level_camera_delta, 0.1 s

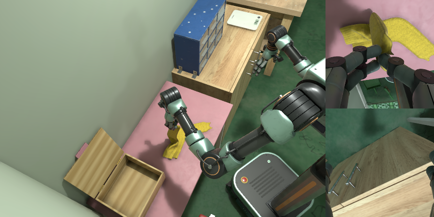R 468 1116 961, 0 100 0, -84 0 -55, 126, tips 0 -75 146, 12 74 147, -12 74 147. L -59 1058 584, 0 100 0, 68 0 74, 0, tips 0 6 143, 12 -6 145, -12 -6 145. Base. Camera 1246, -9 84 54, 99 11 0

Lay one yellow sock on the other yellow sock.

R500500500500500500500 L535536524500528500500t500495498i500505498m500505498 B500500500
